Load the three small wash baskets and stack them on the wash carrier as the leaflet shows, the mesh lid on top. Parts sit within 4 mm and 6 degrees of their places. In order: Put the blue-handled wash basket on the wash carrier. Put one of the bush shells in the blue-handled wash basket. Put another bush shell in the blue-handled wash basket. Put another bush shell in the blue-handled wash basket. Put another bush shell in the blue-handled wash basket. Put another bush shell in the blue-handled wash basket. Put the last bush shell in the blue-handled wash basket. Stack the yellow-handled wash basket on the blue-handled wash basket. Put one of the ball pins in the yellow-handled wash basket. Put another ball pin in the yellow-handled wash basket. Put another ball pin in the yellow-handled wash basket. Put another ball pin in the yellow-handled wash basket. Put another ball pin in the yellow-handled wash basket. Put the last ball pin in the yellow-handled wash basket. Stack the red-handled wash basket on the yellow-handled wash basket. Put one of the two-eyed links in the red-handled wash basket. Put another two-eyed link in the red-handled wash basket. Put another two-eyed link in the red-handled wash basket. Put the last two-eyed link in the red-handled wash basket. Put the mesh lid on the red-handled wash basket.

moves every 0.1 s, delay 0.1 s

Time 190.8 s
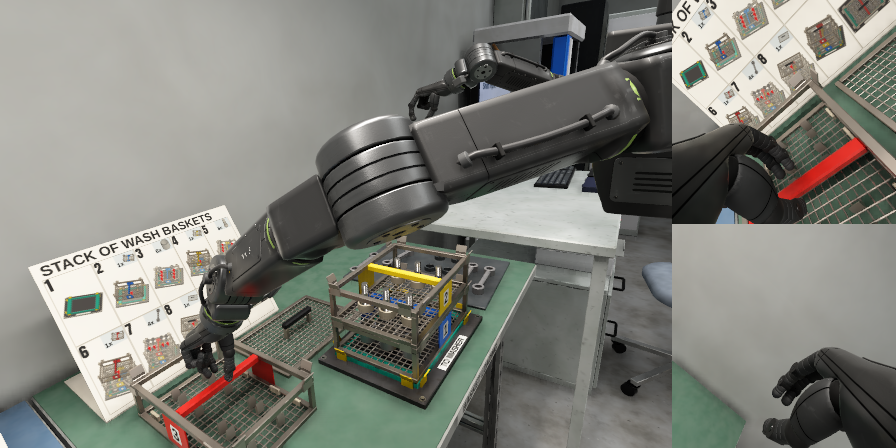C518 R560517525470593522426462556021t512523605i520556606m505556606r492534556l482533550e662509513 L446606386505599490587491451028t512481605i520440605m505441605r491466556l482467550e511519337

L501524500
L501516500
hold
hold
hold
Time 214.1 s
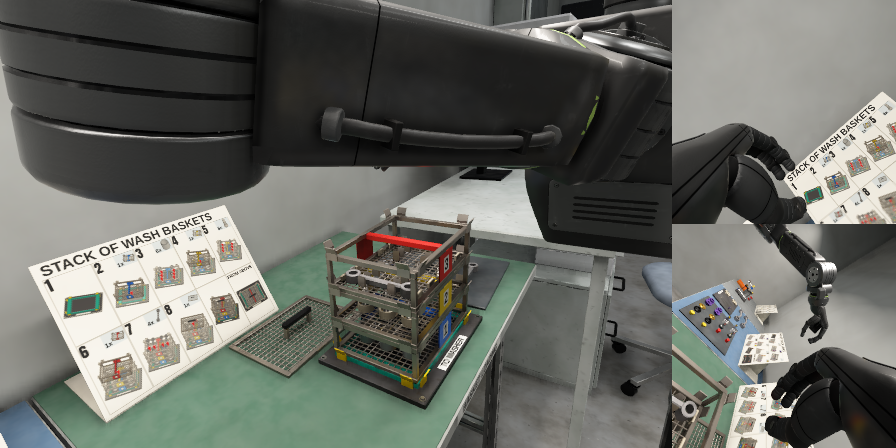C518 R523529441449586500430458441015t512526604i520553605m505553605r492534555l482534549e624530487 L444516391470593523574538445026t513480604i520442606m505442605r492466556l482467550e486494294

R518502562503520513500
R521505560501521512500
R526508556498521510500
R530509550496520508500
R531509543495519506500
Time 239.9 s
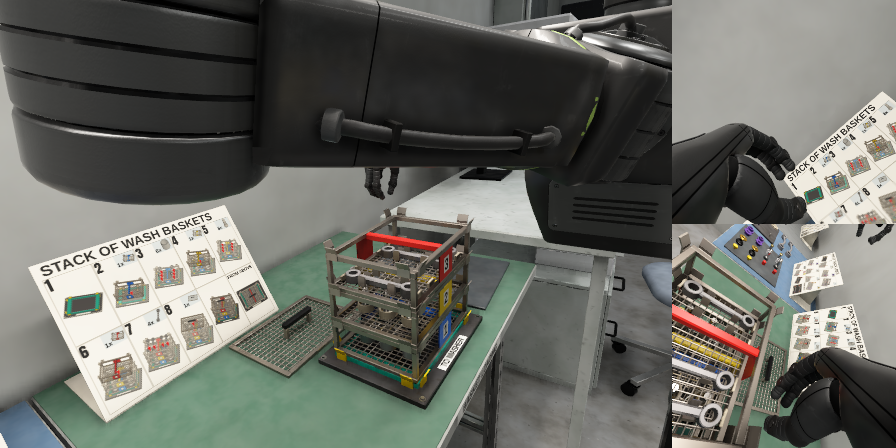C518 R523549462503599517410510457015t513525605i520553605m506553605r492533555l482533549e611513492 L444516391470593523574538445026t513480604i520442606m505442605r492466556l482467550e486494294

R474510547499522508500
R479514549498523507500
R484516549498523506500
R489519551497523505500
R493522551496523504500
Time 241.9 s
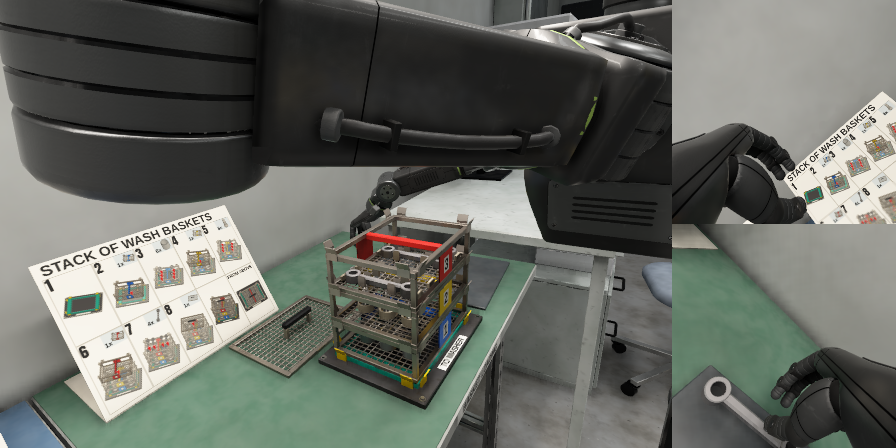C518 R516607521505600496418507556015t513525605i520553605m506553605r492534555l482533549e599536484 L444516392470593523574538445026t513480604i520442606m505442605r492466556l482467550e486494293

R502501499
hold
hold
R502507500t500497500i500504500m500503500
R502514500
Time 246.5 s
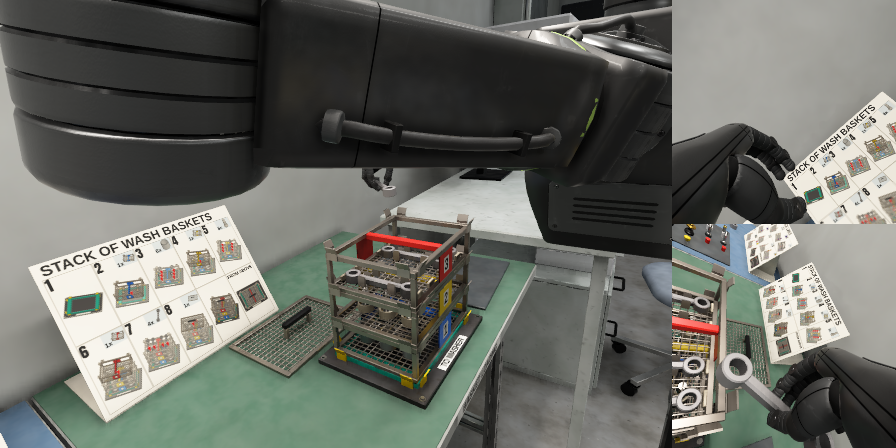C518 R526548467509600504404510474007t512531604i520551605m505551605r492535547l482535543e616513492 L444516392470593523574538445026t513480604i520442606m505442605r492466556l482467550e486494294

R496492436499475499500e468498499
R494495434499475499500
R493498432500476499500e458496496
R493502431500476499500e455494494
R494508432500477499500e455497492
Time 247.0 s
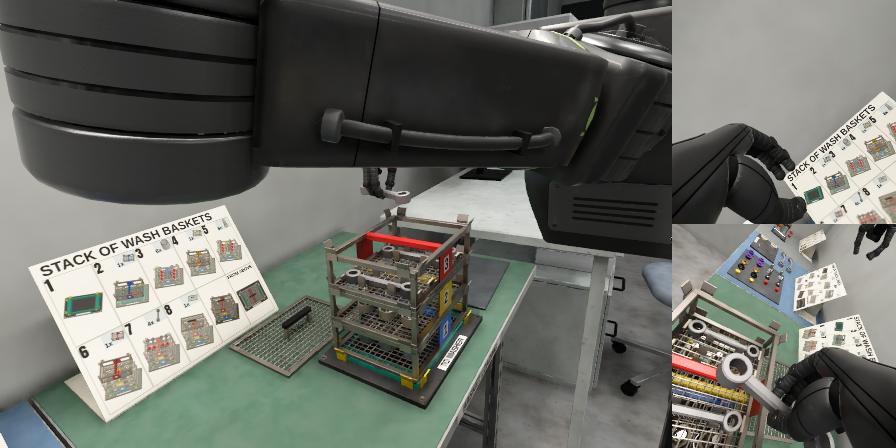C518 R524547440509599507419512443007t512531604i520551605m505551605r492535547l482535543e601512490 L444516391470593523574537445026t513480604i520442606m505442605r492466556l482467550e486494294

R495515437500479499500
R497523447500482500500
R499530459500485500500
R502538474499488500500
R504543486499490500500
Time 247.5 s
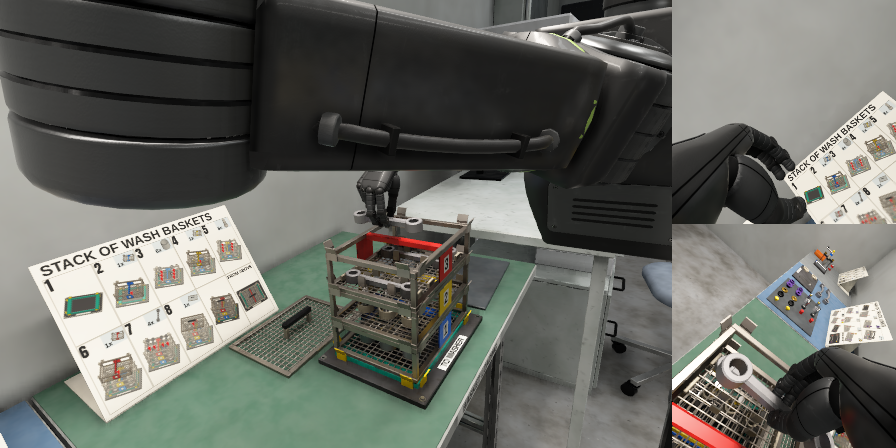C518 R523555421508599510435513425007t512531604i520551605m505551605r492535547l482535543e587515486 L444516391470593523574538445026t513480604i520442606m505442605r492466556l482467550e486494294

R504541495
R504534499
R503521501
hold
hold
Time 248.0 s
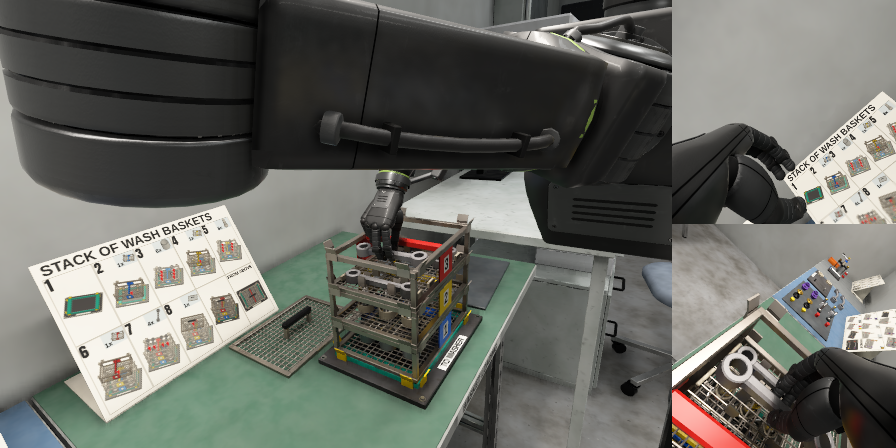C518 R523570419508599509440512421007t512531604i520551605m505551605r492535547l482535543e587524484 L444516391470593523574538445026t513480604i520442606m505442605r492466556l482467550e486494294

R502500500
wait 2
R502506501501500501500
R503512502502501502500
R504518503
R504520502
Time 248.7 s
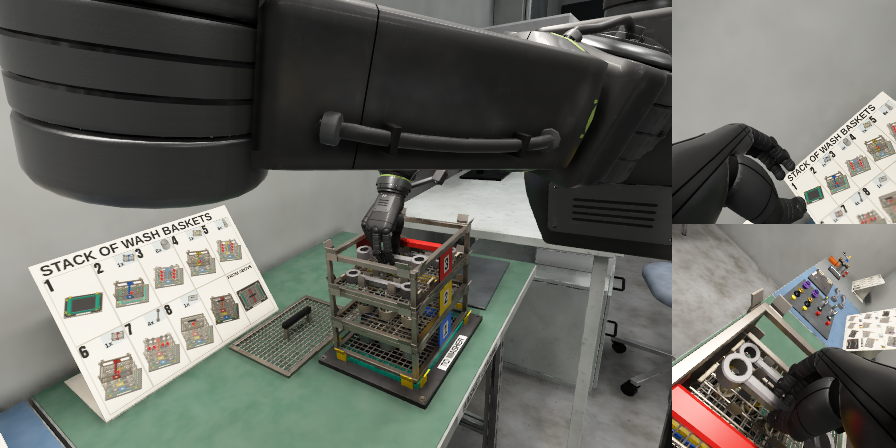C518 R524572419507599510440513421007t512531604i520551605m505551605r492535547l482535543e588525484 L444516391470593523574538445026t513480604i520442606m505442605r492466556l482467550e486494294

R504518502
R503514501
R502509501
R501504500
hold
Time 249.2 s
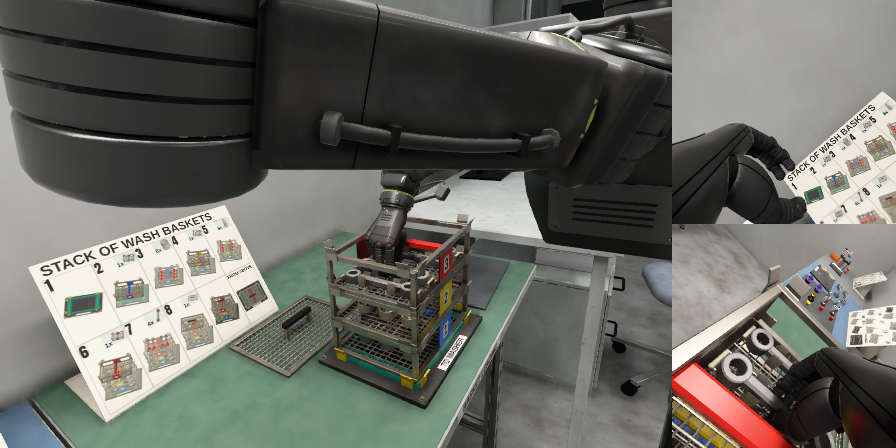C518 R524579420506599511439513422007t512531604i520551605m505551605r492535547l482535543e589529484 L444516391470593523574538445026t513480604i520442606m505442605r492466556l482467550e486494294

hold
Rt501506498i499497499m500497498
Rt500501500i500501500m500500501
Rt500499500m500501500
Rt500499500i500502500m500502500
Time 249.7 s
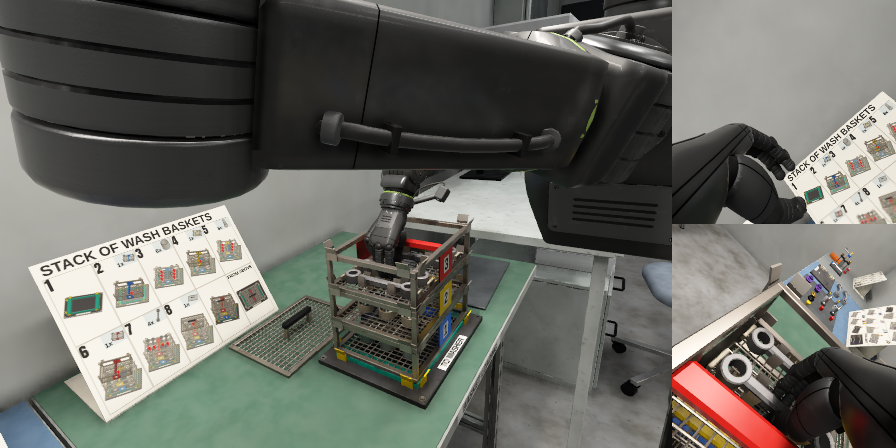C518 R524579420506599511439513422009t512529605i520551605m506551605r492535547l482535543e589529484 L444516391470593523574538445026t513480604i520442606m505442605r492466556l482467550e486494294

Rt500498499i500503500m500503499
Rm500502500
Ri500503500m500501500
Rm500499500
R501494499i501503500m500499500e499494502
R501483498i501502501
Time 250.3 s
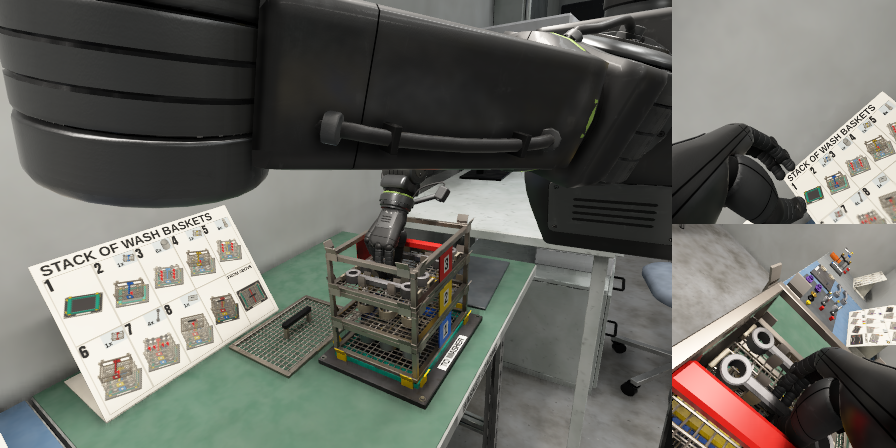C518 R524579420506599511439513422014t512527604i520553604m505554605r492535547l482535543e589529484 L444516391470593523574538445026t513480604i520442606m505442605r492466556l482467550e486494294

R499467499499503501500t500498501r500500501l500500501
R498453500498507502500i500498500r500499503l500499503
R496445505497511502500l500499502
R496443512497513503500t501500500i499498500r500499506l501498504
R496447522496515503500l500500503
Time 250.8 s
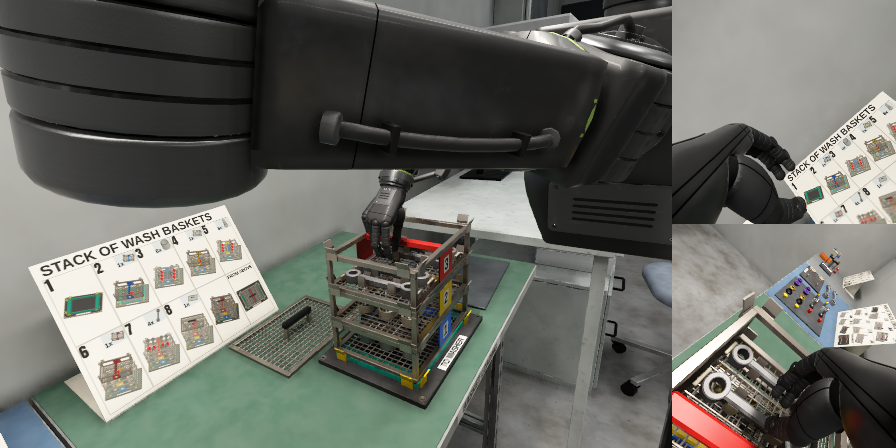C518 R523563420505600508433510427016t512525605i520554605m505553605r492534550l482534545e589520486 L444516391470593523574538445026t513480604i520442606m505442605r492466556l482467550e486494294

R497455531496515503500
R497465541496516504500r500500502l500500502
R498474551497516504500r500500502e534485510
R499481557497516505500e537490508
R500486559498515504500l500500501
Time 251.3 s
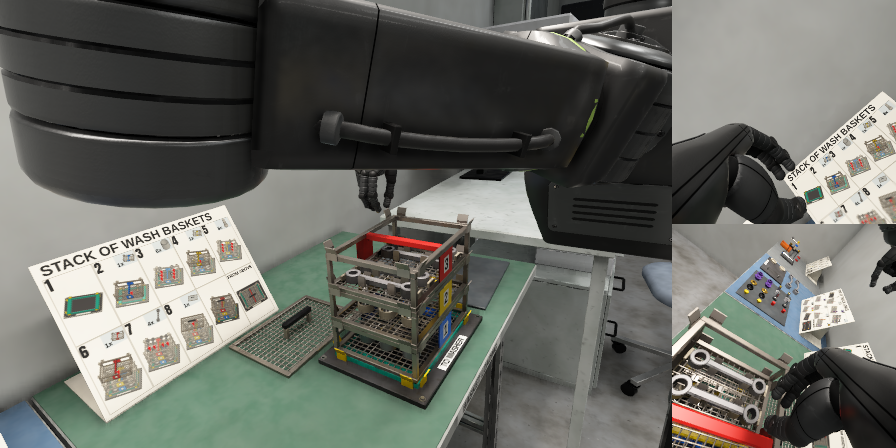C518 R521547435501600502418502443015t513526605i520553605m505553605r492533555l482534549e601513490 L444516391470593523574538445026t513480604i520442606m505442605r492466556l482467550e486494294

R500490553498513504500
R500493543499510503500
R500496529l501499501
R501498515
R501499506501501500500
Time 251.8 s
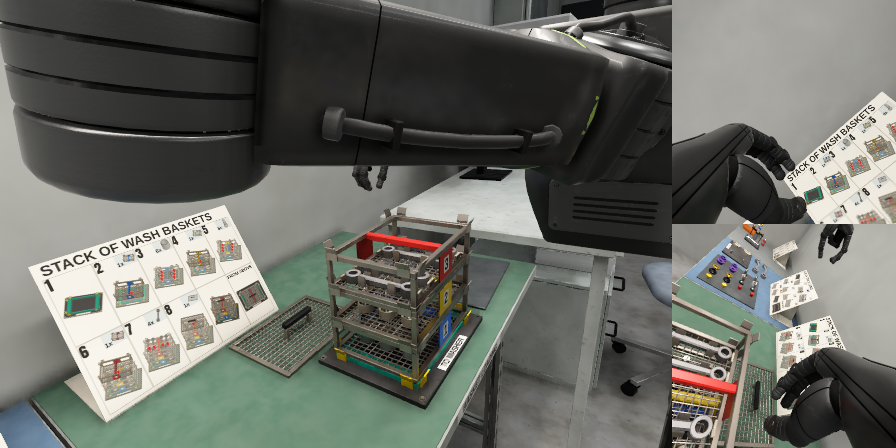C518 R520543454497600500410497457015t513526605i520553605m505553605r492534556l482533550e610512492 L444516392470593523574538445026t513480604i520442606m505442605r492466556l482467550e486494294

hold
hold
hold
R502495507499504501500 L505509506500500499500m500499500
R504490516499508503500 L508520512499500497500
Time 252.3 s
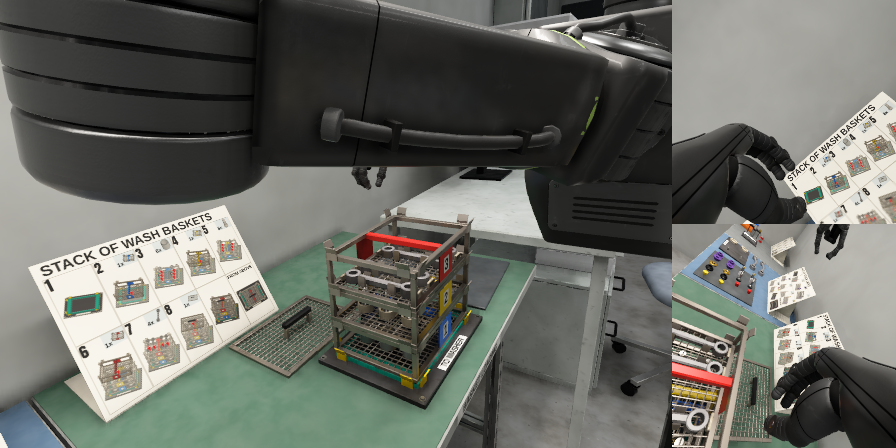C518 R520543455497600500410497457015t513526605i520553605m505553605r492534556l482533550e610512492 L444516391470593523574538445026t513480604i520442606m505442605r492466556l482467550e486494294

R506485525498513504500 L513535522499500495500
R508484530498516505500 L516545528498501492500
R508483532498519506500 L518552533498501490500
R508482532499520507500 L519555534498501489500
R507482530499521507500 L520556535498501488500e486512540
